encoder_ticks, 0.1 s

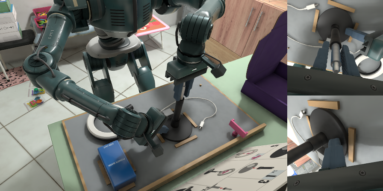R joints 76 33 -85 67 125 -68 -168, 547 -89 37, -12 70 -70, 12 -69 -71, 0. L joints 101 -3 -90 51 -81 96 -121, 541 -40 173, 0 -1 -100, 7 -100 1, 24. Torso joints 308. Base. Camera 878 -368 598, -62 36 -69, 48 88 3
2916,2428,1080,2806,3474,1273,135,0,3200,2014,1022,2628,1131,3141,667,24,308,0,0,2048

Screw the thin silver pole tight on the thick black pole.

2912,2424,1071,2800,3466,1270,135,0,3215,2010,988,2625,1162,3124,981,24,308,0,0,2048
